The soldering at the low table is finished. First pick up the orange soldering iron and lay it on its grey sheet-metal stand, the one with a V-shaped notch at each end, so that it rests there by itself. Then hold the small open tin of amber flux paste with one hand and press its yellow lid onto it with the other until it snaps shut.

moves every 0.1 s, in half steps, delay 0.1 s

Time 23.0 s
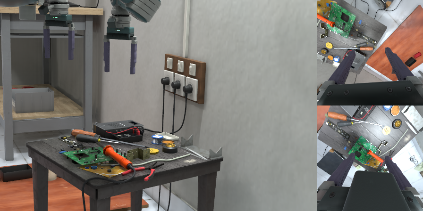C512 R471554653500600500594500466080e490498601 L418546672500600500406500534080e366490692

hold
R500504500 L500504500
R500512500e500512500 L500512500e500512500
R500522500e500524500 L500524500e500524500
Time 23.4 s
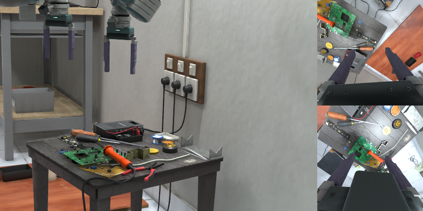C512 R471554653500600500594500466080e490498601 L418546672500600500406500534080e366490692

R500534500e500536500 L500534500e500536500
R500544500e500542500 L500544500e500542500
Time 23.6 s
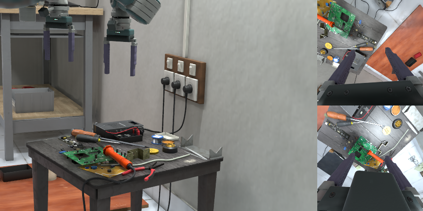C512 R471556653500600500594500466080e490500601 L418549672500600500406500534080e366492691

R500556500e499548499 L500556500e499550499
R500556500e499550499 L500556500e499550499
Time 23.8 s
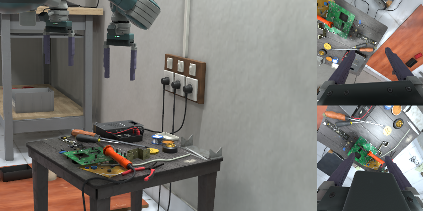C512 R471560653500600500594500466080e490504601 L418553672500600500406500534080e366496691

R500550500e499548499 L500548500e500548500
R500546500e500546500 L500544500e500546500
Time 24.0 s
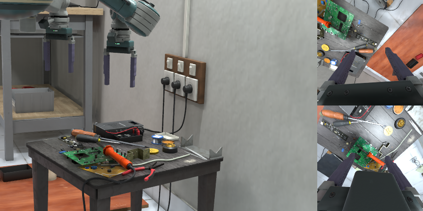C512 R471566653500600500594500466080e490509600 L418558672500600500406500534080e366501691

R500546500e500546500 L500546500e500546500
R500546500e500546500 L500548500e500546500
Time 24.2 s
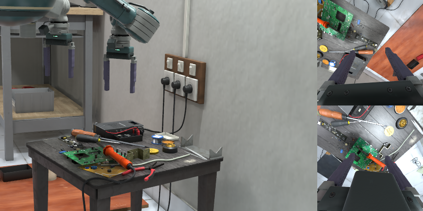C512 R471570653500600500594500466080e490514600 L418563672500600500406500534080e366505691

R500544500e500546500 L500546500e500546500
R500546500e500546500 L500544500e500546500
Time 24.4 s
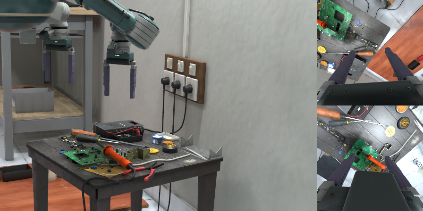C512 R471575653500600500594500466080e490518600 L418567672500600500406500534080e366510691

R500546500e500546500 L500544500e500546500
R500548500e500546500 L500548500e500548500
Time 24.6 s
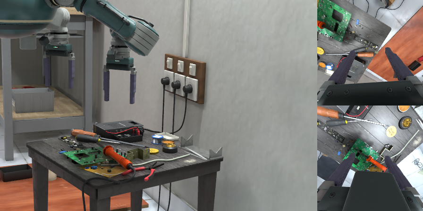C512 R471579653500600500594500466080e490523600 L418572672500600500406500534080e366514691

R500546500e500546500 L500548500e500548500
R500546500e500546500 L500546500e500546500
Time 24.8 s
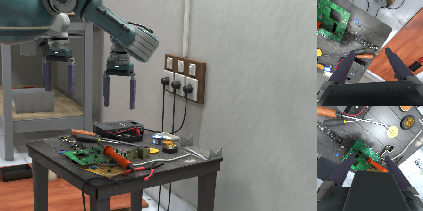C512 R471584653500600500594500466080e490527600 L418576672500600500406500534080e366519691

R500544500e500546500 L500544500e500544500
R500544500e500546500 L500544500e500544500
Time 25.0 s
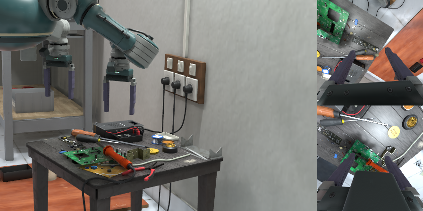C512 R471588653500600500594500466080e490532600 L418581672500600500406500534080e366523691

R500542500e500544500 L500542500e500544500
R500542500e500544500 L500542500e500544500
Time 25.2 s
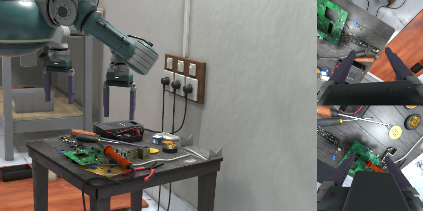C512 R471593653500600500594500466080e490536600 L418585672500600500406500534080e366528691

R500542500e501544501 L500542500e500544500
R500538500e501544501 L500538500e501542501
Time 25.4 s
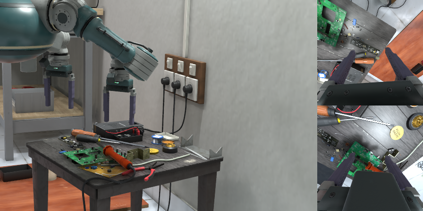C512 R471597653500600500594500466080e490540600 L418589672500600500406500534080e366532691

R500530500e503538503 L500530500e503536503
R500516500 L500516500
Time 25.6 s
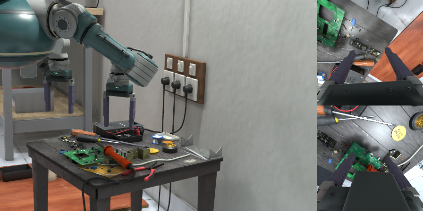C512 R471601652500600500594500466080e490545600 L418593672500600500406500534080e366536691

hold
hold
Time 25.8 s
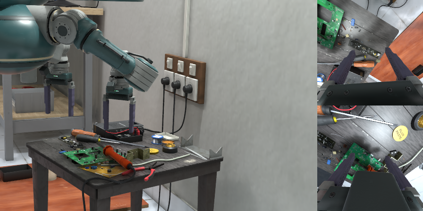C512 R471603653500600500594500466080e490548601 L418595672500600500406500534080e366539692

hold
hold
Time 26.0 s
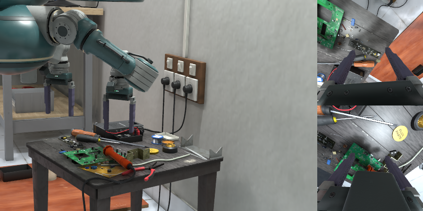C512 R471603653500600500594500466080e490547601 L418595672500600500406500534080e366539692

R500502500 L500502500
hold
Re509488503
Re514476505
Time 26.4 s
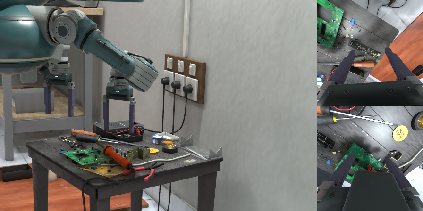C512 R471603653500600500594500466080e490547601 L418595672500600500406500534080e366539692

Re518470507
Re516470507
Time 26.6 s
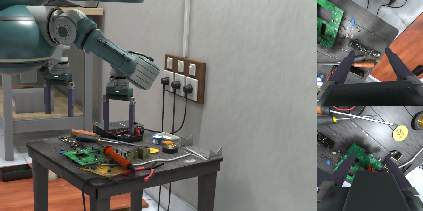C512 R471603653500600500594500466080e492545601 L418596672500600500406500534080e366539692

R500502494500496500460 L503500500497496497500
R500502486501486501460e511472489 L508500500493490493500
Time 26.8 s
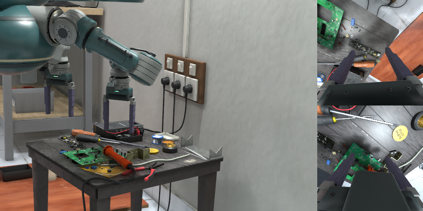C512 R471603653500600500594500466080e493543602 L418596672500600500406500534080e366539692

R500504475503476500460 L514502497487482487500
R501504467504466501500 L520504497481476482500
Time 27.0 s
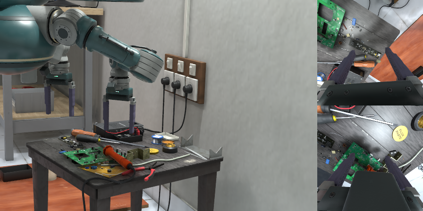C512 R471603652500600500595500469080e494540601 L418595672502600498405502532080e365539692

R501504462504462501461 L524502498480474478500
R501504459504460501500 L524502501478472476500
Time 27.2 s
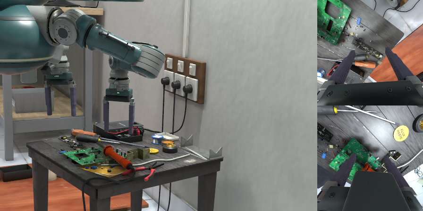C512 R471604649500600502598500479068e495537598 L420596672508599493403509524080e363541692

R501504459504458501500 L525500500478472476500
R501506459504458501500 L524502498477472478500
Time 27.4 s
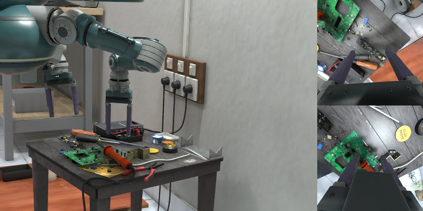C512 R471604645499600503600501493050e496532594 L423596672516598487403518514080e359543692

R501504459504458501500 L525500500477472478500
R501504459503460500500 L524500501478470476500
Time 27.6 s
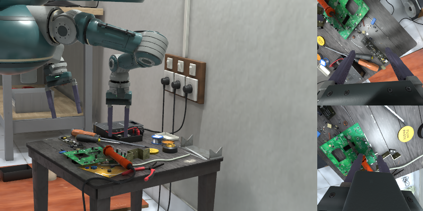C512 R471604641498600505600501507038e497526592 L425596672525595481404526503080e355545691

R502504460503460500500 L524500501478470476500
R501506459504460501500 L524500501478472476500
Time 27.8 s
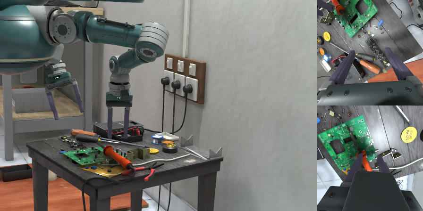C512 R471605637498600506598501521038e497520590 L428596672534591477406533491080e352548690

R502506458504460501500 L525498502477472478500
R501504459504460501500 L525498502478472479500
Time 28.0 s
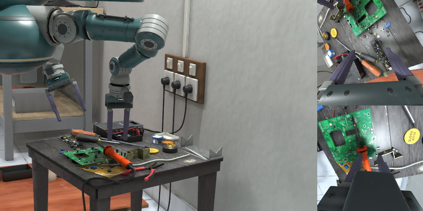C512 R472605633497600507594501534038e497515589 L430596672544586474410539480080e349551689

R501504465504464501500 L523498502481474482500
R500502472503472500500 L517500503486480483500
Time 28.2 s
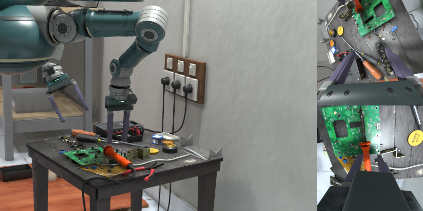C512 R472606629495600508589501546038e497510589 L432596672552581472416543468080e346553687

R501502482501482501500 L511500503491488489500
L504500501
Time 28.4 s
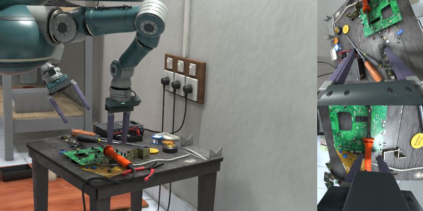C512 R472606626494599509583500555038e496506589 L434596672558576472421546460080e344555685

R501500499500498500500 L501500501499498499500
hold
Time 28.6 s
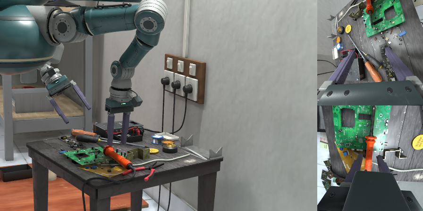C512 R472606625493599509581500558038e496505589 L435596672561574472423547457080e343556684

L500500500
R499504501
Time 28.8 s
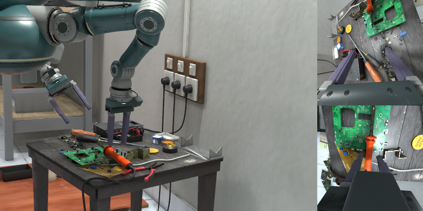C512 R472606625494599509581500558038e496505589 L435596672561574472423547457080e343556684

R494518503
R492534506500502500500
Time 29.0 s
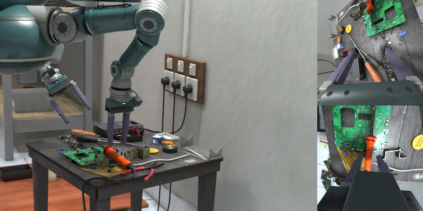C512 R472606625494599509581500558038e496506589 L435596672561574472423547457080e343556684

R492542506
R493542504
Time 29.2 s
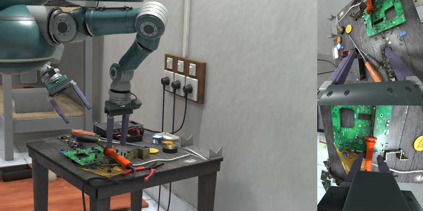C512 R471609625494599509581500558038e497510588 L435596672561574472423547457080e343556684

R496538504
R499532501
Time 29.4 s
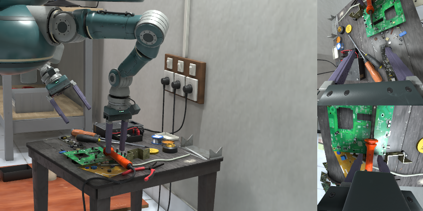C512 R470613626494599509582500558038e497515588 L435596672561574472423547457080e343556684

R499518501
hold
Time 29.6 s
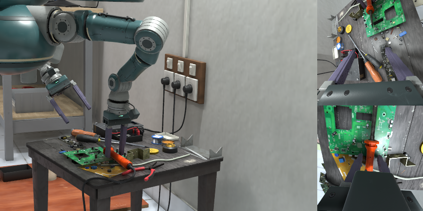C512 R470617626494599509582500558038e497519588 L435596672561574472423547457080e343556684

R500502500
R500500500501500501462
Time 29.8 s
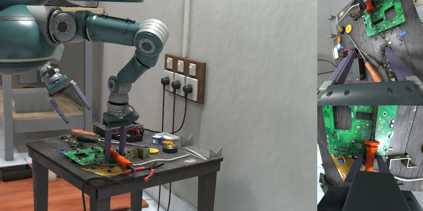C512 R470618626494599508582500558038e497520588 L435596672561574472423547457080e343556684

hold
hold
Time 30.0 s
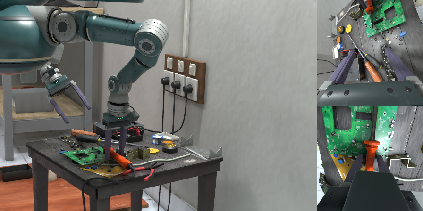C512 R470618626493599509582500558038e497520588 L435596672561574472423547457080e343556684

hold
hold
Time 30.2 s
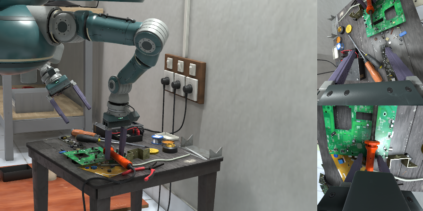C512 R470618626493599509582500558038e497519588 L435596672561574472423547457080e343556684

hold
hold
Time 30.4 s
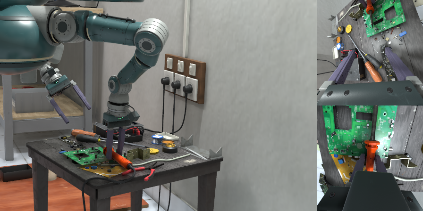C512 R470618626493599509582500558022e497519588 L435596672561574472423547457080e343556684

hold
hold
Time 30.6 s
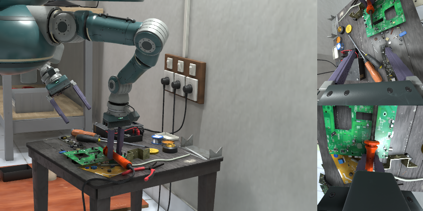C512 R470618626493599509582500558019e497519588 L435596672561574472423547457080e343556684

hold
hold
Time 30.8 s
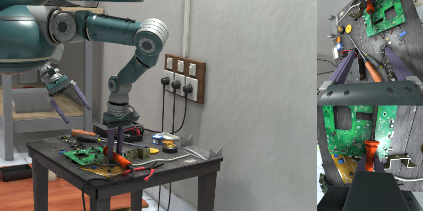C512 R470618626493599509582500558019e497519588 L435596672561574472423547457080e343556684

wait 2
R501500501
hold
R501496501 L500500500499498499500
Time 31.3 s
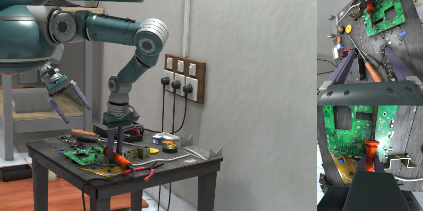C512 R470618626493599509582500558019e497519588 L435596672561574472423547457080e343556684

R500474500 L506500500494494494500
R504448501e497454492 L513498501490486490500
